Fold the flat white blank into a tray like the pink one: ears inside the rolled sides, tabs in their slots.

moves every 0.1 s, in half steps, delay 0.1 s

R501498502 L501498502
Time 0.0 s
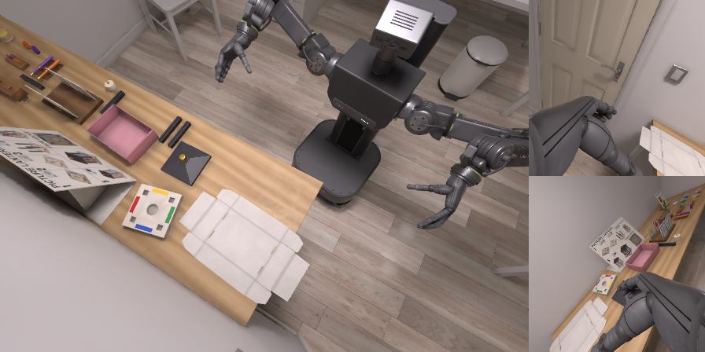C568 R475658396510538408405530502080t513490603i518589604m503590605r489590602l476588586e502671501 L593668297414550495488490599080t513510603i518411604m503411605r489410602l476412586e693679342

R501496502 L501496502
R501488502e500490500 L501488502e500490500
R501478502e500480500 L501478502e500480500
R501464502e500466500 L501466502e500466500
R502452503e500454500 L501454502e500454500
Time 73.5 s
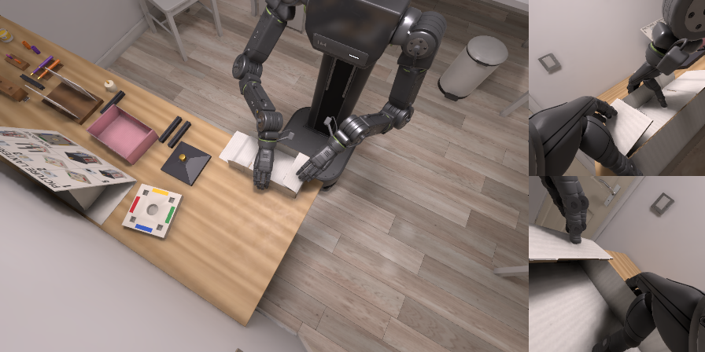C568 R499729342496597477484477404080t512490602i517580606m503590606r489590602l476587586e481706445 L534720347461592495565531569080t513511603i518415605m503409605r489410602l477412586e624720400

Rt504503501i500498501 L524506501490560499500t500499500i499505501m500502501
L521506503486566500500
Rt504504501 L515504502484558501500t500501500m501504501
Rt503504501i500497500 L510502501489540502500i500503501
Rt502504501i500498500 L506502501496520500500
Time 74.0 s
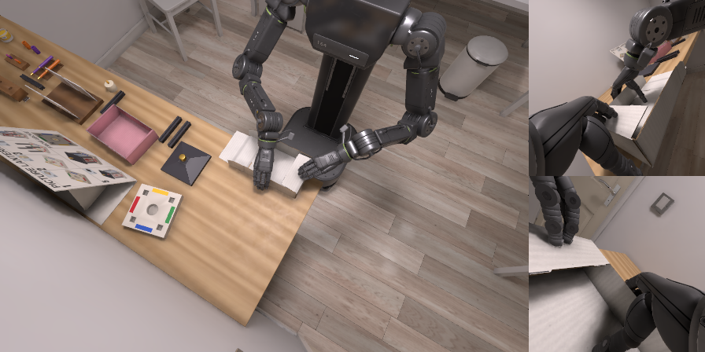C568 R499729342496597477484477404080t512489601i517581606m503590606r489590602l476587586e481706445 L538721347461592502586536536080t513511603i517417606m503410605r489410602l477412586e638712386

Rt500504501 Li501503500m500503500
Rt504504501i501500500 Li501503500m500502500
hold
Rt503504501 Lt500498500i501503501m500503500r500502500l500501501
L497502499494506502500t500495501i500505500m500505500r500505500l500504502
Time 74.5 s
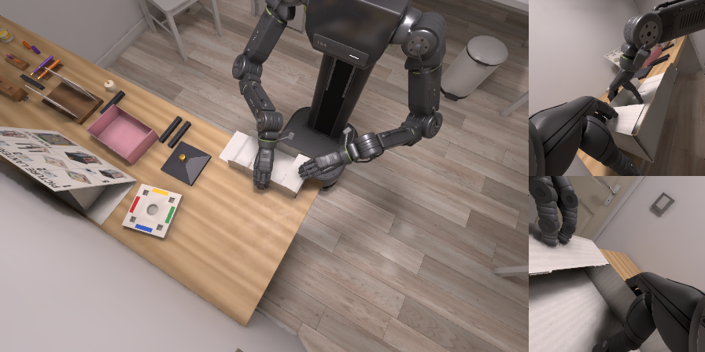C568 R499729342496597477484477404080t512490602i518581606m503590606r489590602l476587586e481706445 L538721348461592503587536533080t513510603i518419606m503411605r489411602l477413586e639711385

Rt500503501 L493502497486514504500t500494501i500504500
Rt504503502i500498501 L488504496479516508500t500492501m500505500r500505500l500502501
Rt504503501 L485506498476512511500t500493500i500503499m500505500r500505500
L486506500474506512500t500494500i500503500m500505500r500505500
Rt503504501 L486506500474504512500t500495500i500504500m500505500r500505500
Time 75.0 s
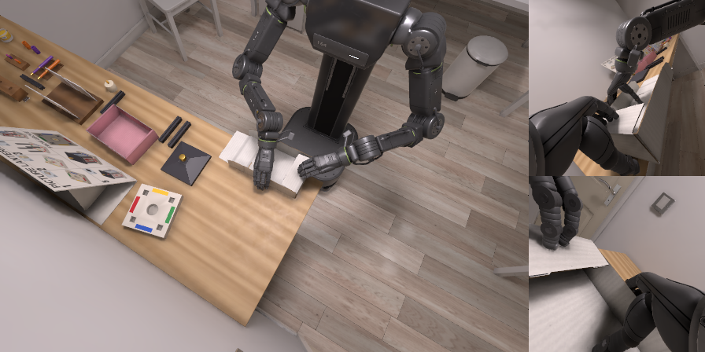C568 R499729342496597477484477404080t512489602i518582606m503590606r489590602l476587586e481706445 L536721347456590494587544521065t513499604i517424605m503419605r490419602l477416588e640710385

Rt500504501i500497500 L487504499475506513500t500494500i500506500m500505500r500505500
Rt504504501 L489504498478510514500t500494500i501500500m500505500r500505500
Ri500498500 L490504499481518512500t500495500i500498500m500505500r500505500e511486484
L490504499482526509500t500495500i500497500m500505500r500505500e511476465
Rt503503501 L492504498482536505500t500495500m500505500r500505500e508466445
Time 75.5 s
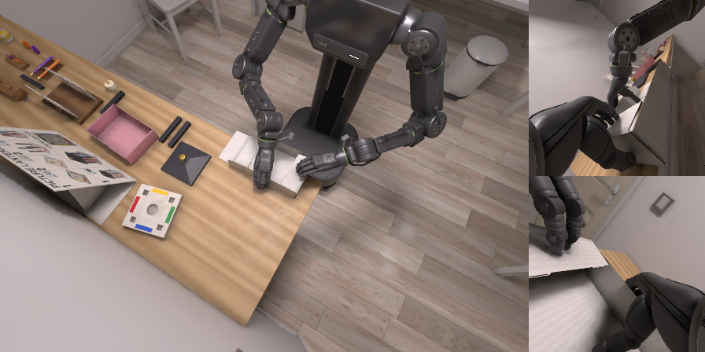C568 R499729342496597477484477404080t512490602i517580606m503590606r489590602l476587586e481706445 L533722346447584485584554505053t513492604i517425605m503426605r490427602l477416588e641709384

Rt502503501 L492506495480546498500t499500500m500499500r500505500l500497499
Rt500504501 L493508493479552489500t500493500i500505500m500501500r500503500
Rt504503501 L490508492477556479500l500499499
L490508492477556472500t501493500i500505500m500503500r500501500l500501500
Rt501504502i500498501 L491508494475552468500t500494499i500505500m500503500r500502500l500501501
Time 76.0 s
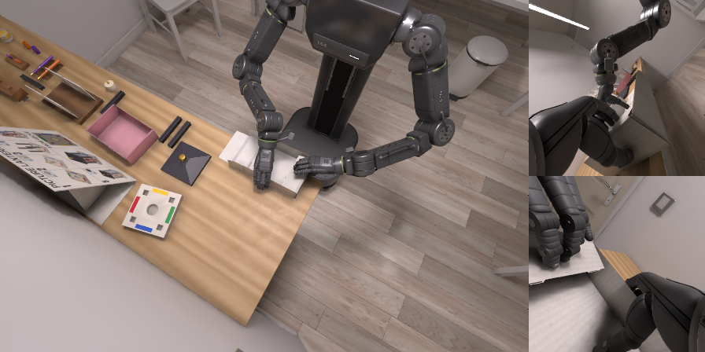C568 R499729342496597477484477404080t512490602i517580606m503590606r489590602l476587586e481706445 L532724345450586491583545467046t513487605i517428605m503429605r490431602l477417588e638701370

Rt504503502 L492508495475540468500t500494499m500503500r500503500l500502501
Rt504503501 L495508496474528469500t499494499i501504500m500503500r500503500
Rt504504501i500498500 L496508498475512471500t499494500i501504500m500503500r500503500l500499500
L500508500476502473500i501504500r500503500
Rt502504501i500499500 L501508502476494473500t499495500i500504500m500503500r500503500
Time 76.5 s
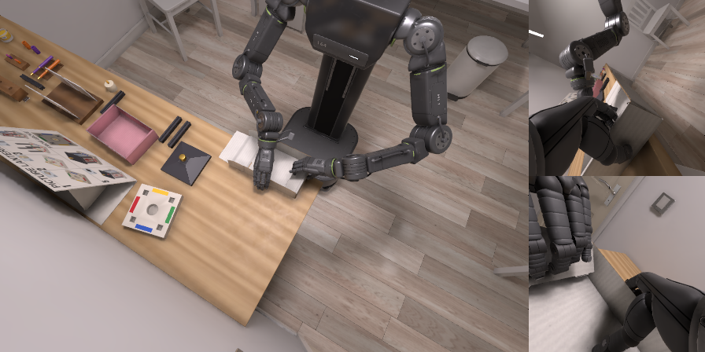C568 R499729342496597477484477404080t512490602i517580606m503590606r489590602l476587586e481706445 L531726344468593484582519446036t513482604i518433605m503433605r490436602l477417589e632697362

Rt500504501 L501508502477490474500t499495499i500504500m500503500r500503500l500501500
Rt504503501 L501508502478488473500t499496499i500504500m500503500r500503500
L500506500478486473500t500495499i500504500m500503500r500503500l500501501
Rt503503501 L502504499480486472500t500494499i500505500m500503500l499502501
L501504497483488473500t501493499i500505499m500503499r500502500e470488483
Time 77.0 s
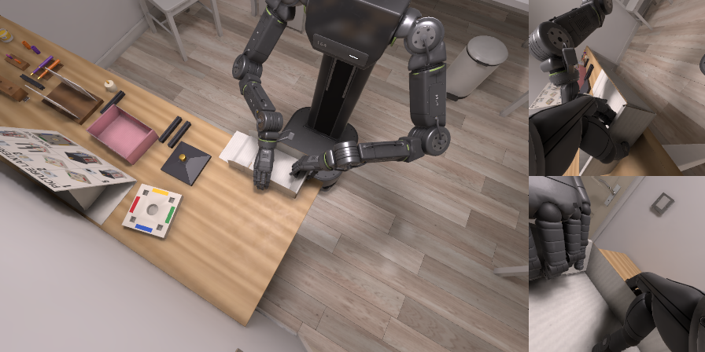C568 R499729342496597477484477404080t512490602i517581606m503590606r489590602l476587586e481706445 L532728343488594467587494452026t512476603i518438605m503438605r490440602l477421590e628695359

Rt500504501 L502502496487492480500t501493498i500506499m500503499r500502500l499500500
Rt504503501i501499500 L505500497t501492498i500506499m500503499r500503500l500501500e494480483
L506498498t501492498i500506499m500503500e501484487
Rt503503501 L506498498t501493498i500506499m500503500l500501500
Rt500504501i500498501 Lt501493498i500508498m500503500r500502500l500501500
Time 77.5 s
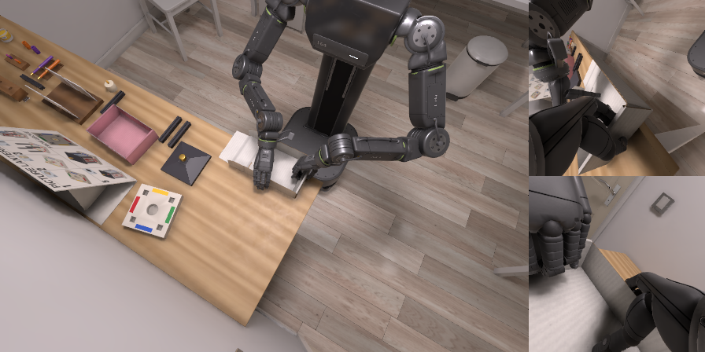C568 R499729342496597477484477404080t513490602i518580606m503590606r489590602l476587586e481706445 L533728342498592462588483456016t513470602i518442605m503442604r490444602l477425592e626692356

Rt504503501 L504498500t501492498i499509498m500503499
Rt503503501 Lt501491498i499510498m500504499
Lt501490497i499511498m500505499r500501500
Rt502504501i500498500 Lt501489496i500512497m500506499r500502500
Rt500504501 Lt501487495i500513496m500506498r500503500
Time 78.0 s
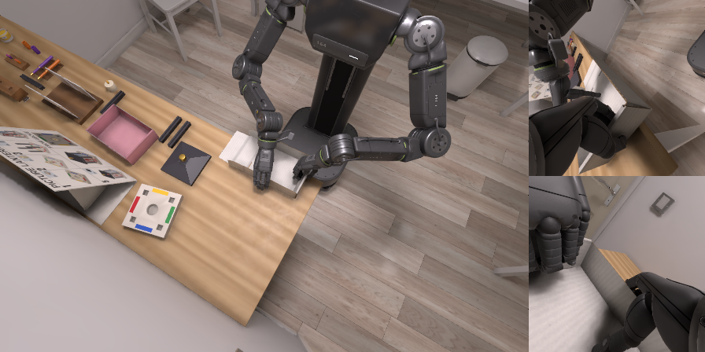C568 R499729342496597477484477404080t513490602i518581606m503590606r489590602l476587586e481706445 L534728342498592462588484455012t513468602i517443605m503444605r490445602l478428593e626692356

Rt504504501i500499500 Lt501486495i500514496m500506498
Lt502485494m500506498
Rt504504501 Lt502485493i499512496m500506498r500502500
Rt503504501 Lt502484493i499511496r500502500
Rt502504501 Lt502484493m501504499
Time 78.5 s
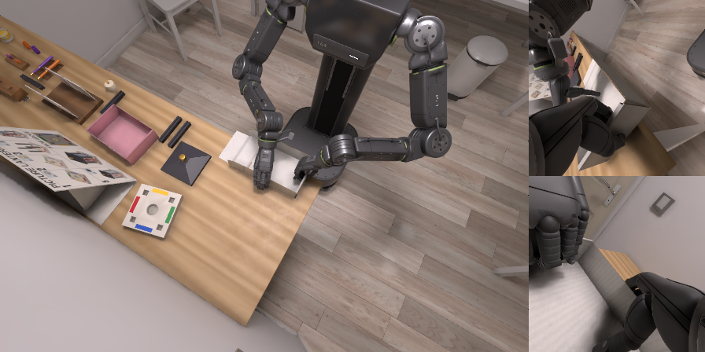C568 R499729342496597477484477404080t512490602i517581606m503590606r489590602l476587586e481706445 L534728342498592462588484456002t513465602i517450603m503449603r490449602l478428593e627692356

Rt501504501 Lt502482492i500510497r500502500l499498500
Rt504503501 Lt501489495i500506498m500502499r500501500l500499500
Lt500498499i500501499m499500499r500499500l501500500
Rt503504502 Lt500501500i499499500m499499500l501500500
Ri500498500 Lt500501500i500498500m500498500r500498500l500499500
Rt500504501 Lt500501499i500498500m500497500r500497500l500498499
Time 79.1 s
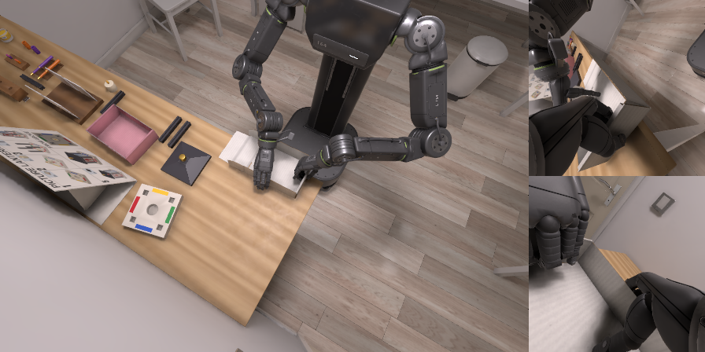C568 R499729342496597477484477404080t512490602i517581606m503590606r489590602l476587586e481706445 L534728342498592462588484455006t513467603i517449604m503449603r490448603l478427592e627692356

Rt504503501 Lt500501500i500498500r500497500
Li500499500m500499500l500499500
Rt503503501i500499501 Lt500501500i500501500l499500500
L501496502503500501500l500501500
Rt500504501i500498501 L501490502509502506500l500503501
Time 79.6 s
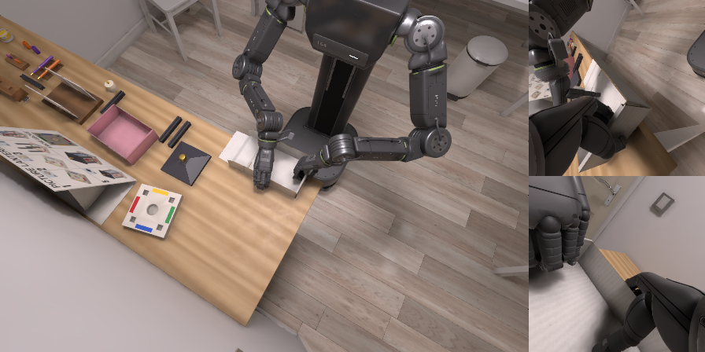C568 R499729342496597477484477404080t512490602i517580606m503590606r489590602l476587586e481706445 L534728342498592462588484455009t513469602i517448604m503446603r490445603l477427592e627692356

Rt504503501 L502478499518506510500t500499500l500504500
Ri500497500 L501464494528508515500l500504500
Rt503504501i500498500 L500450488536510520500t500502500i500499500r500499500l500501500
L503442482540510522500t500502500l500503500
Rt502504501 L509444477541510524500t500503501m500499501r500497500
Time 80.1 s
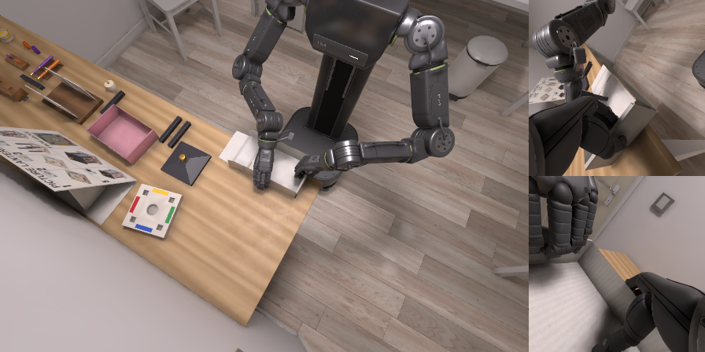C568 R499729342496597477484477404080t512490602i517580606m503590606r489590602l476587586e481706445 L534722341488597478587500450010t513470602i517448604m503446603r490445603l477432593e629690355

Rt500504501 L516462473540508522500t500505501i500497501m500498501l500504499
Rt504503501 L519484474536506520500t500506501i500496501m500497501l500503499
L514504481528502515500t500506501m500497501
Rt503504501 L509514492518502510500i500498501l499503500
L502518499l499503500
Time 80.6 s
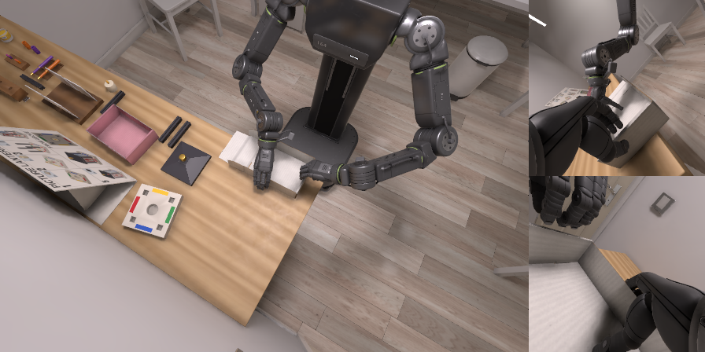C568 R499729342496597477484477404080t512490601i517580606m503590606r489590602l476587586e481706445 L536716337473596504582525449021t512477604i517444605m503443604r490442603l477437592e630690356

Rt500504501 L501516502504500502500
Rt504503501 Lm500500501
hold
L500504500t500501500
Rt503503501 L498502501
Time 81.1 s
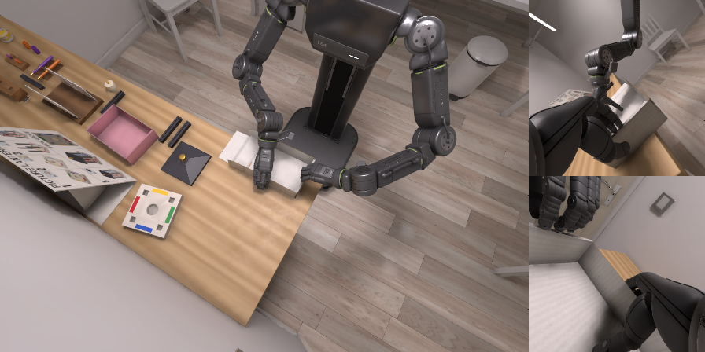C568 R499729342496597477484477404080t512490602i517580606m503590606r489590602l476587586e481706445 L537718337471595507582528450023t512478604i517443605m503442605r490442603l476440592e630691357

Rt502504501 Li501500500
Rt500504501 Lm501500500
Rt504503501
hold
Rt503504502 L501502502
Rt502504501 Li499500500m500499501
Rt500504501
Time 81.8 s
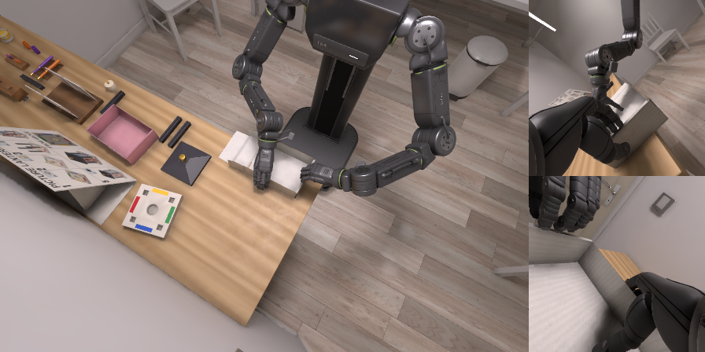C568 R499729342496597477484477404080t512490602i517580606m503590606r489590602l476587586e481706445 L537718337471596507582528450024t512479604i518442605m504442605r490442603l476440592e630691357

R499506503t504503501 Lt500504501i499495500m500495501r500496500l501496500
R498496501 Lt500510500i500488499m500488500r500490500l501490500
R500482500496502500500 Lt500515500i500484500m499481500r500485500l500485500
R498458497491502501500t503503501i501498501 Lt500515500i500486500m499482499r500486500l500488499
R491432496485498502500t500500501i501503500 L498492504499500498500m500491499r500491499
R476418499479488504500t497498501i500508499 L491476508498500497500m500498500l500497499
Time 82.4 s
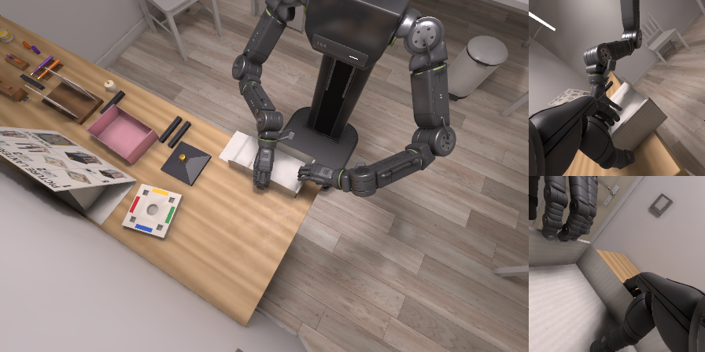C568 R499725341496597475483475405079t516492603i518579607m503590606r489590602l476587586e480706445 L536718337472596507582528450058t512495605i517425605m503423605r490426603l477424591e630691357

R456416504473476503500i500509498 L473464517497500488500l500498499
R431426511471462502500t500498500 L438464537494500475500m500501500e439464463
R411438516469452500500t500499500i500503499 L408474553491498463500m500501500e407444450
R393458513471452499500 L398484560489498460500e391432448
R386474506475458497500 L413496553491498463500e396436459
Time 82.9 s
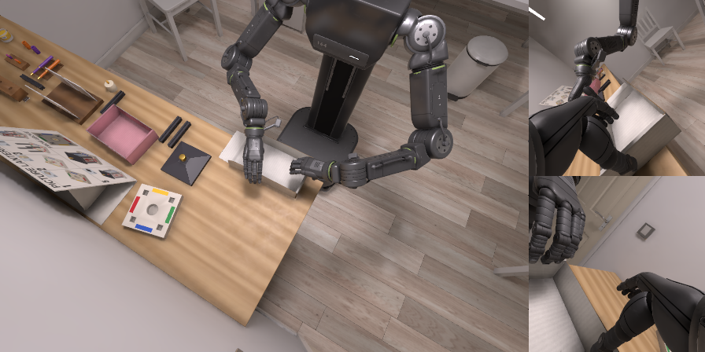C568 R488710342502591458505457410080t514490603i518589604m503590606r489590602l476587586e465695454 L526713343486599504585514449062t512498605i517423605m503423605r490423602l477422590e618683349

R392488495476468496500t499500500 L446516534494498475500e430462478
R410500486478476495500 L476544518
R441522481483486496500 L494580506
R470536483488492496500 L501598502
R491532489492496498500 L503586501
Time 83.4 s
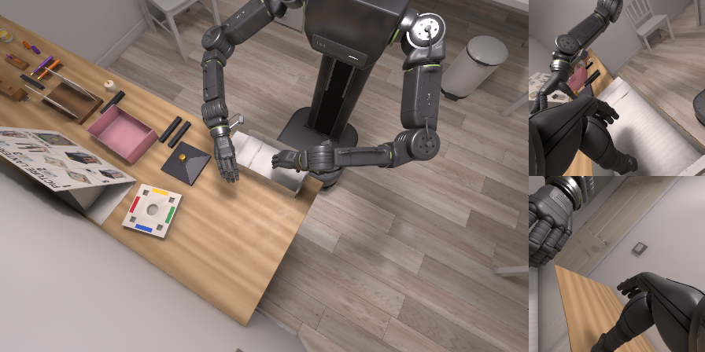C568 R470710339514583446522444420080t513490603i518589604m503590606r489590602l476587586e457686455 L517721348501600500587500450062t512498605i517423605m503423605r490423602l477422590e609682348

L503558501
L501536502498500501500
L502524503
hold
Lt501500500
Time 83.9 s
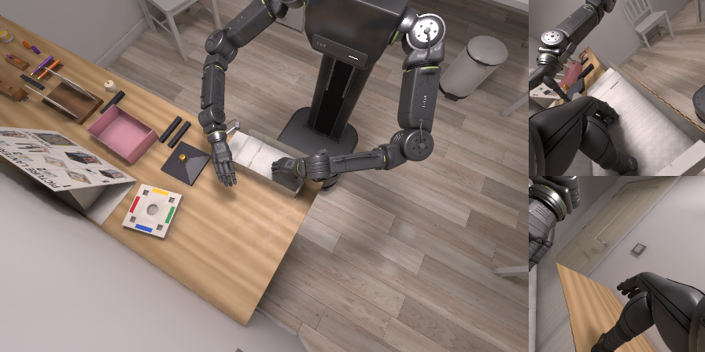C568 R469713338516581444522442422080t513490603i518589604m503590606r489590602l476587586e459688454 L517731348500600500587500450062t512498605i517424605m503424605r490423602l477422590e608685350

L503512501i501500500
hold
Lm501499501
R500500500
R502516506503498501500
R503538517 Lt501499500
R511542533503496501500 Lm500498502
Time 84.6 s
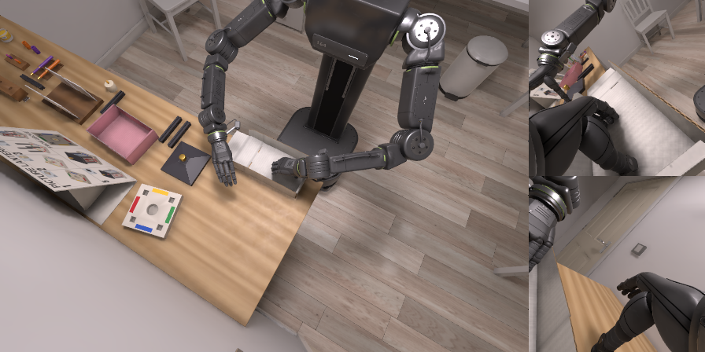C568 R469715339516582445523443421080t513490603i518589604m503590606r489590602l476587586e459689455 L517731348499600500587500450062t512498604i518424605m504424605r490423602l477422590e608685350

R521530548500492500500
R538514556497486499500 Lt501499500
R553506554497480499500
R566504541497478499500e505510527
R576504523496476498500e508512509
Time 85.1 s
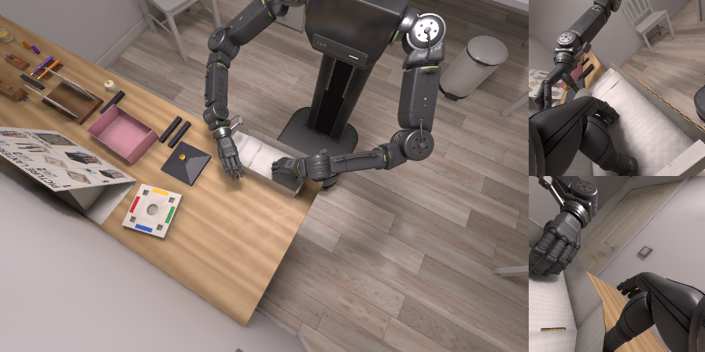C568 R475720349520581446529442424080t512490603i518589604m503590606r489590602l476587586e460692463 L517731348499600500587501450062t512499604i518424605m504424605r490423602l477422590e609685350

R578504503496476498500t501499500e514516489
R576504485498476497500
R567504467498476497500 Lt502498501m500497502
R552504455498478497500
R536502449497482499500
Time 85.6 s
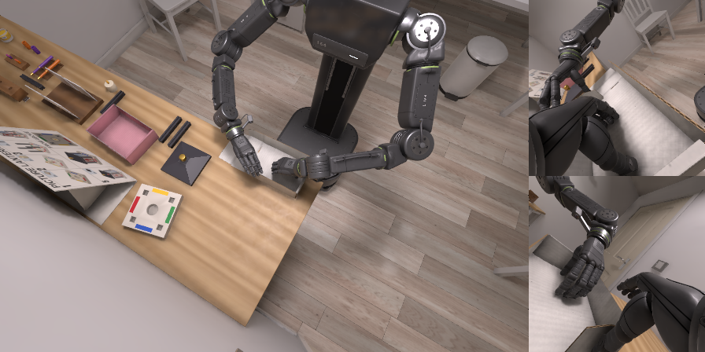C568 R491721348531580448541440431080t512489603i518589604m503590606r489590602l476587586e464696457 L517731348499600500587501450062t512498604i518424605m504424605r490423602l477422590e609685350

R520500445
R510498456
R503500475500498500500
R500498507500502500500 Lm499497501
R493500538500504500500t500502501
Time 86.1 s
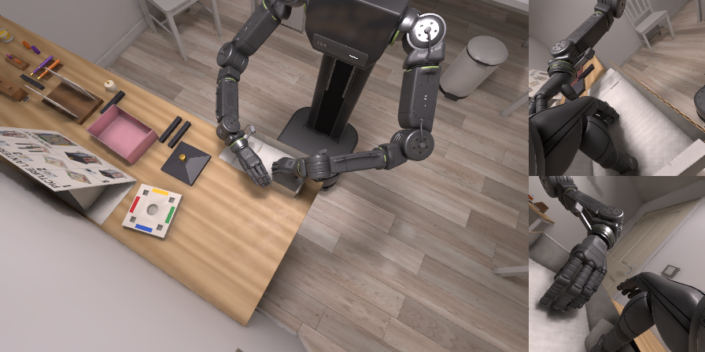C568 R494721339534579450545439435080t513489603i518589604m503590606r489590602l476587586e468697449 L517731348499600500587501450062t512498605i518424605m504424605r490423602l477422590e609685350

R482498558500510500500 Lt502499500
R466496562501516502500t499501500
R448496552503522501500t499500500e468476565
R435494539504524502500
R433480547497514499500
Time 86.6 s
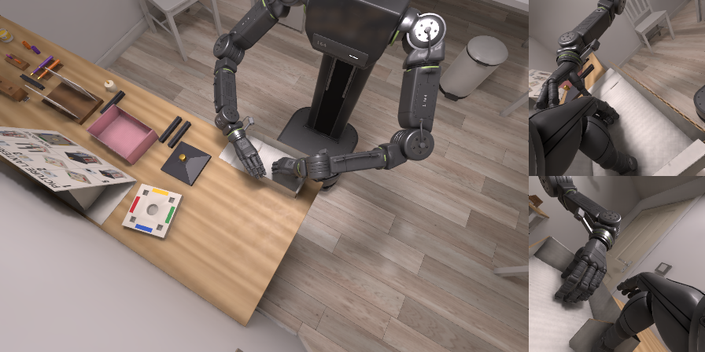C568 R488720349529580447538440430080t513490603i518589604m503590606r489590602l476587586e462694462 L517731348499600500587501450062t512498605i518424605m503424605r490423602l477422590e608685350

R441458568489500493500 Lm500496501
R461444588481492488500
R483442601475492487500
R509448608475496487500
R532456615476498489500 Lm499496502
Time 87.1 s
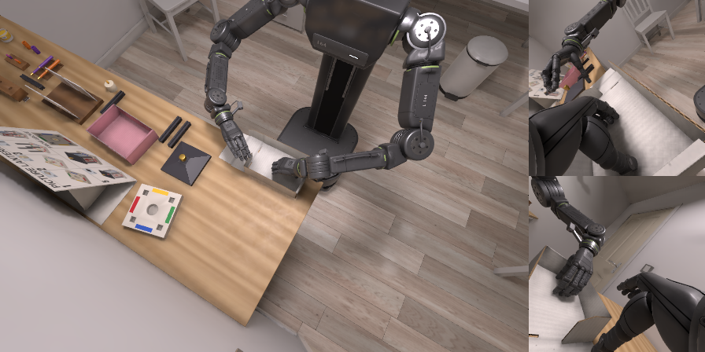C568 R479711364532573439534431436080t512490603i518589604m503590606r489590602l476587586e462693481 L517731348499600500587501450062t512498605i518424605m503424605r490423602l477422590e608685350

R557474606483498492500e534500611
R580498589490498495500e537502592 Lt503499500
R576534556495498496500e541518557
R550566523e546538521
R512566490499496498500
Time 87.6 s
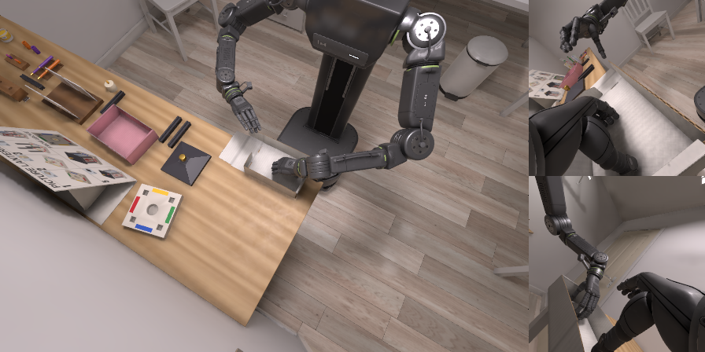C568 R491710383536565433531424443080t512490603i518589604m503590606r489590602l476587586e470696497 L517731348499600500587501450062t513498604i518424605m503424605r490423602l477422590e609685350

R485544465500494500500
R477520446501492502500 Lt502499500m500495501
R484508434503490501500
R501506431503488501500
R520506431503488501500
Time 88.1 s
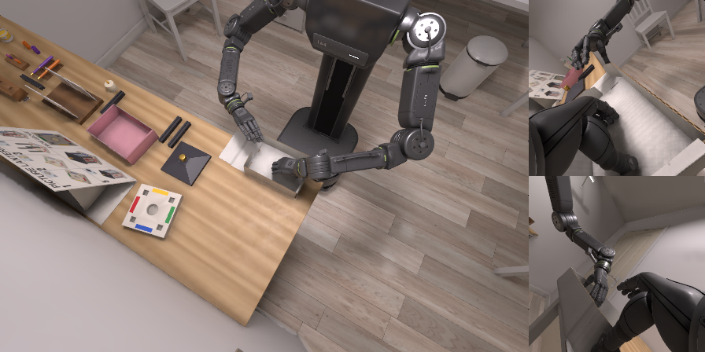C568 R489718374539565435534424444080t513490603i518589604m503590606r489590602l476587586e471701485 L517731348499600500587501450062t513498604i518424605m503424605r490423602l477422590e609685350

R540506439502488503500
R555504449502488503500e496506441 Lt501499500
R564504467502488503500
R568504483501488502500
R564504500503490501500
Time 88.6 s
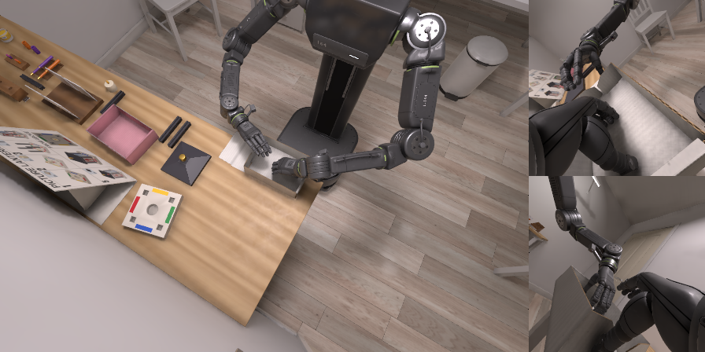C568 R498719363544567440540426446080t512489603i518589604m503590606r489590602l476587586e470703474 L517731348499600500587501450062t513498604i518424605m503423605r490423602l477422590e609685350

R554502511 Lt501499501
R536500513
hold
R494500499 Lt500499500
R472500489499502498500t501500500
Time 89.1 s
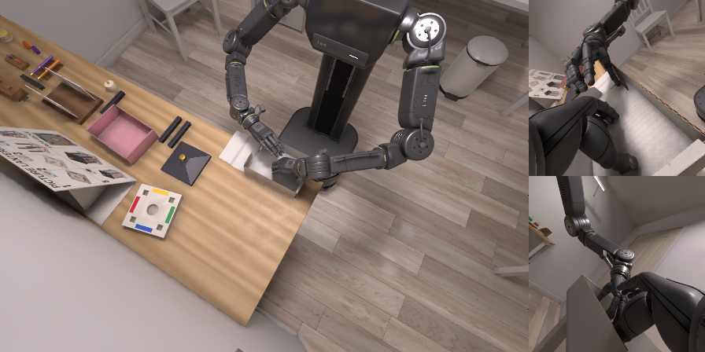C568 R507719365546568442542426447080t512489603i518589604m503590606r489590602l476587586e471704474 L517731348499600500587501450061t513498605i518424605m503423605r490423602l477422590e608685350

R448498488497506499500t501500500
R432494498497510499500t501500500
R427494515497512499500e490490525
R430494535499514498500
R449496535 Lt500500501
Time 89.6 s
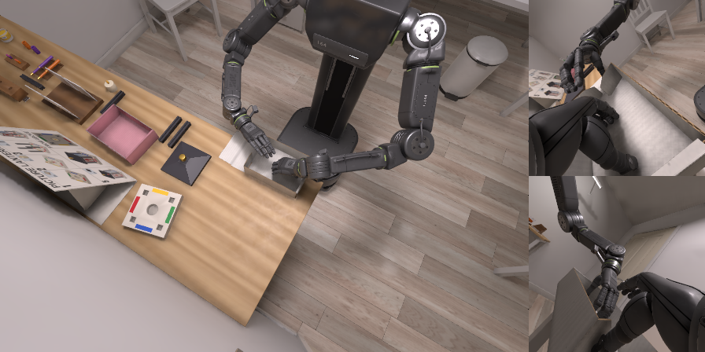C568 R496719364543567439539425446080t513490603i518589604m503590606r489590602l476587586e470703477 L517731348499600500587501450061t513498605i518424605m503423605r490423602l477422590e609685350

Lt500500501
R489498509 Lt499500500
Lt500502499
Lt500495500i499504500m500501500
Lt500486500i499508500m500504500
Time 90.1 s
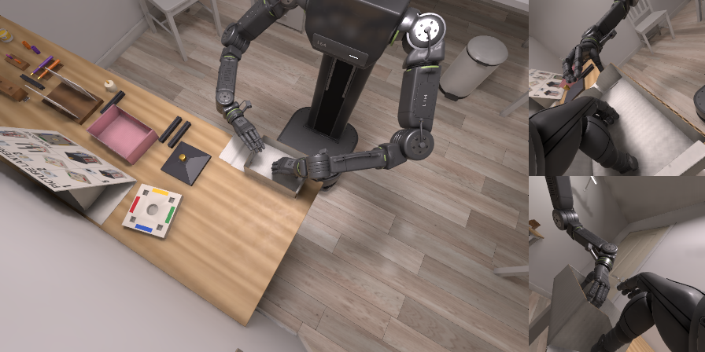C568 R490718368541566438536425444080t513490603i518589604m503590606r489590602l476587586e469702480 L517731348499600500587501450062t513498605i518424605m503424605r490423602l477422590e608685350

Lt500485500
Lt500489500i500503500m500503500
R501500497 Lt500494500i500500501m500502500
Lt500498500i500498500m500500501
Lt501500500
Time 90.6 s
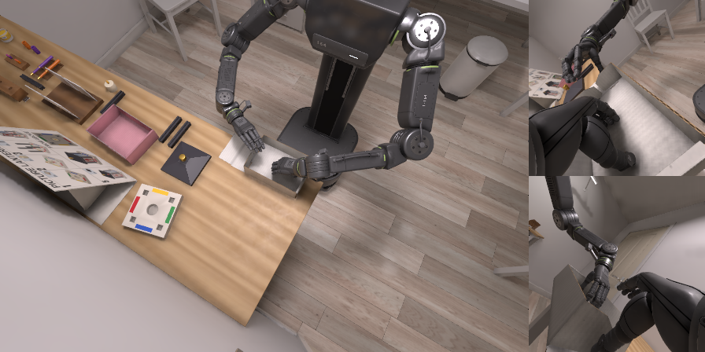C568 R490718368541566438536425444080t513490603i518589604m503590606r489590602l476587586e469702480 L517731348500600500587500450053t512493605i517428605m503425605r490423602l477422590e608685350

Lt500501500i500497500m500499500
Lt500502500
Lt500502500
Lt500503500
R497500518500502500500 Li500496500
R481500571500508500500
R471498622500514500500
R470500647501520502500
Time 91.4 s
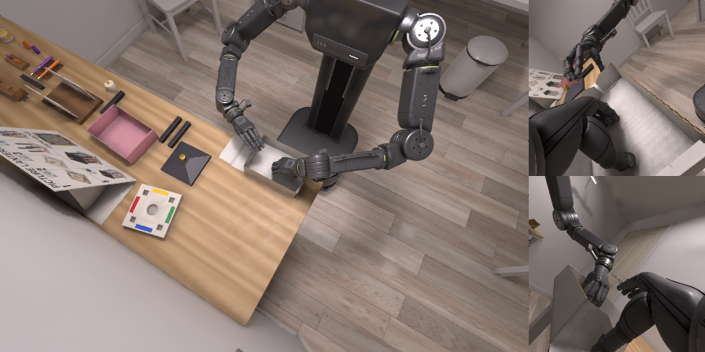C568 R488718374540566436535425443080t513490603i518589604m503590606r489590602l476587586e470700489 L517731348500600500587500450054t513493605i517428605m503425605r490423602l477422590e608685350

R482502639498526501500e545456649 Lt500504500
R499514614498534501500e570474629
R514538590496544500500e609504606
R523586570492556498500e677556575
R525626551486564497500e732588531
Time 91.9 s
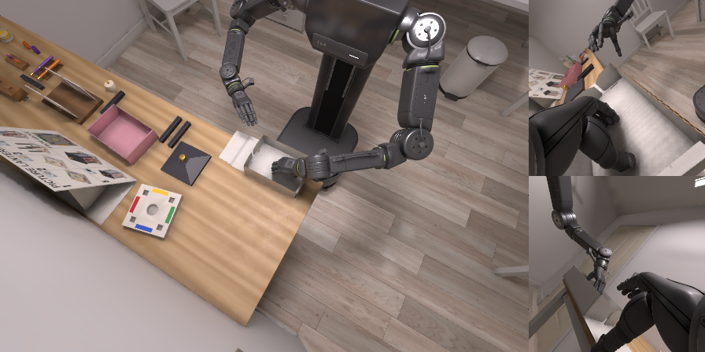C568 R486721398524565428521424439080t513490603i518589604m503590606r489590602l476587586e487698515 L517731348500600500587500450054t512493604i517428605m503425605r490423602l477422590e608685350

R520646528486560497500e735594479
R518638503489556498500e710578439
R516612480494560499500e685558414 Li501496500
R508584464497560499500
R495550451500546500500
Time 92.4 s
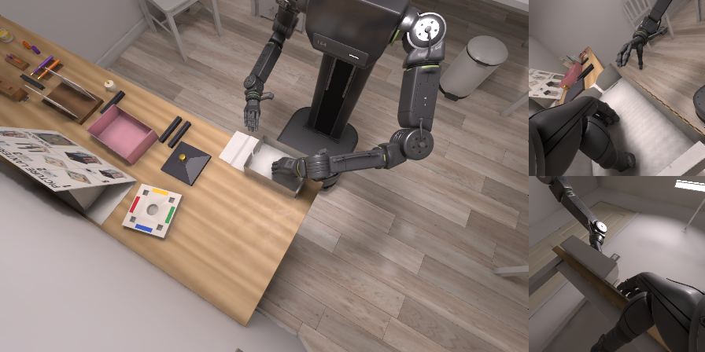C568 R488747401491558419493418443080t513490603i518589604m503590606r489590602l476587586e531714505 L517731348500600500587500450054t512493605i517428605m503425605r490423602l477422590e608685350

R483524447503526501500
R479496456
R483474473
R488456489500496500500
R489446498500486500500
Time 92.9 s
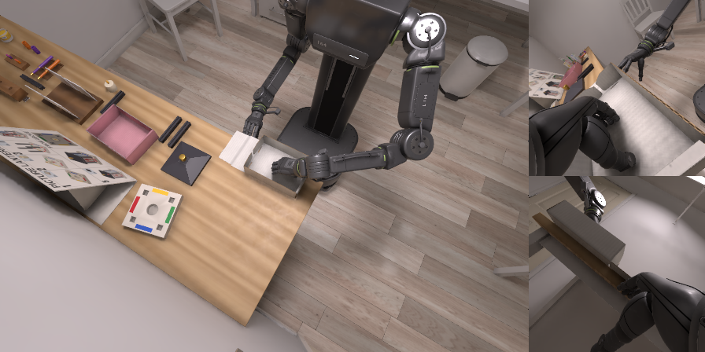C568 R485749392479558422485419444080t513490603i518589604m503590606r489590602l476587586e534717498 L517731348500600500587500450054t512493605i517428605m503425605r490423602l477422590e608685350

R484440501502466499500e374482558
R477438498503446501500e314468558
R471436495504426500500m500501499
R468436490507416500500
R473436487510418501500m500502499
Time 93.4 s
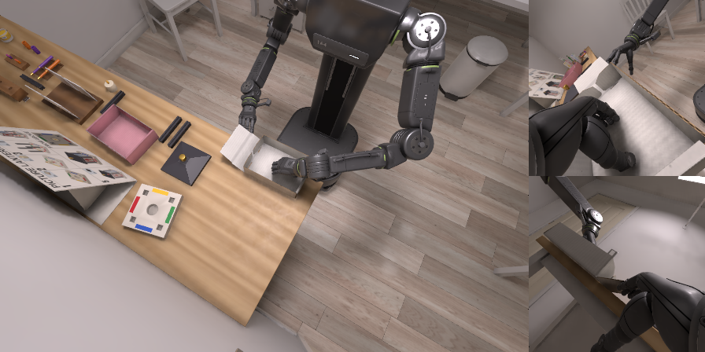C568 R482737392504559420504420441080t513490603i518589604m503588606r489590602l476587586e499710506 L517731348500600500587500450054t512493605i517428605m503425605r490423602l477422590e608685350

R478436481511424502500
R487438472509430504500
R494442464508432505500m500500501e391456413
R501448452509434506500i500503499m500499500
R504456450509440506500m500499500
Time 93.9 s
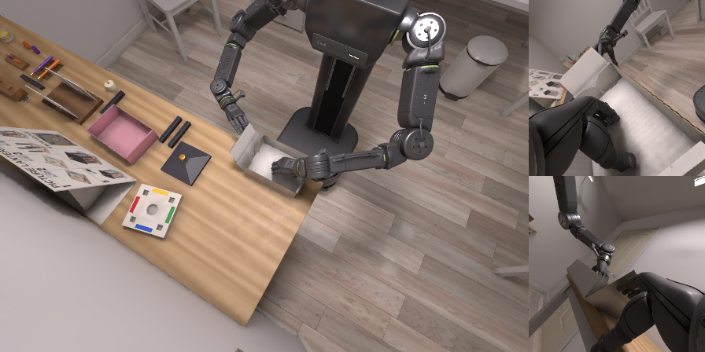C568 R480725387542565436536424446080t513490603i518587605m503590605r489590602l476587586e471700492 L517731348500600500587500450054t513494605i517428605m503425605r490423602l477422590e608685350

R505470464506458506500i500503499
hold
hold
hold
R502498499
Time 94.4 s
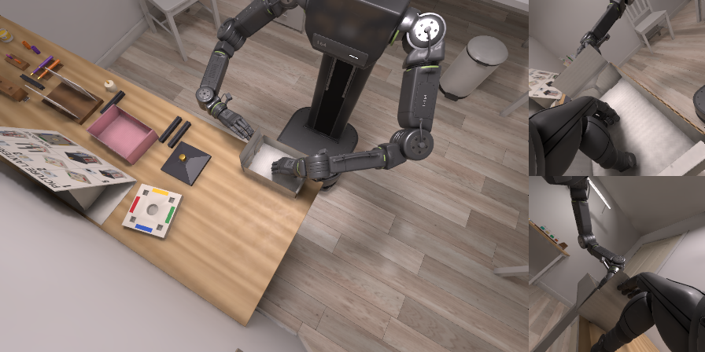C568 R480720382553568450550427454080t513490603i517590604m503589605r489590602l476587586e466698481 L517731348500600500587500450054t513494605i517428605m503425605r490423602l477422590e608685350

Ri501500500m500498500r500499500l500499501
R508494479495484510500t499503501i500496501m500495500r500495500l500496502
R515488453486460523500m500494500
R522484441483456530500m500494500r500496500l500499500
R525484449488468526500t500506500i500495500m500494500r500496500l500502499
